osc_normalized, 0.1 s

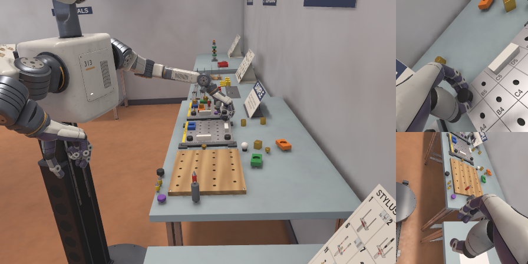R 295 -381 255, 0 1 -100, 26 97 0, 39, tips 15 20 124, 24 74 126, 6 74 125, -10 40 66, -22 39 59. L 429 589 36, 1 0 -100, -100 -2 -1, 21, tips 15 -31 123, 24 -67 125, 6 -67 124, -10 -42 56, -22 -42 51. Base. Camera 792 -872 589, -31 87 -39, 95 31 -5

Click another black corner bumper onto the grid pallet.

[0.000, 0.000, 0.000, 0.000, 0.000, 0.000, 0.18, 0.000, 0.000, 0.000, 0.000, 0.000, 0.000, 0.000, 0.000, 0.000, 0.000, 0.000, 0.000, 0.000, 0.000, 0.000, -0.001, 0.002, -0.013, 0.000, 0.000, 0.000, 0.86, 0.006, 0.000, 0.001, 0.000, 0.000, 0.000, -0.003, -0.003, 0.007, 0.000, 0.000, 0.000, 0.000, 0.000, 0.000, 0.000, 0.000, 0.000]
